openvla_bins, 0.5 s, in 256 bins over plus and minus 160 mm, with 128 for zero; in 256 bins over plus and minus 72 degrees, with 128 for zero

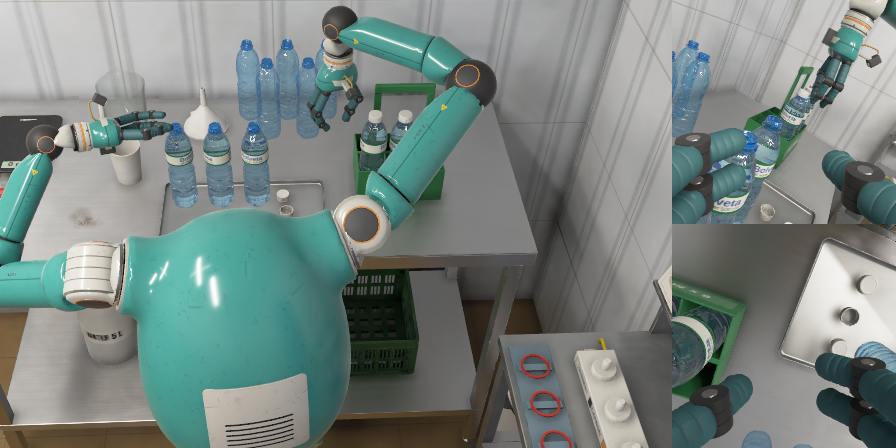R -2 -228 1809, -5 70 71, -89 30 -35, 36, tips 0 -27 145, 12 26 146, -12 27 146. L -363 -207 1739, 92 -20 34, 39 35 -85, 44, tips 0 31 146, 12 -30 147, -12 -30 147. Base. Camera 1384, 3 -70 -71

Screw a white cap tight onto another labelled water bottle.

77 167 142 133 59 58 73 128 128 128 128 128 128 128 128 128 116 118 125 162 126 134 88 128 128 128 128 128 128 128 128 128 128 128 128
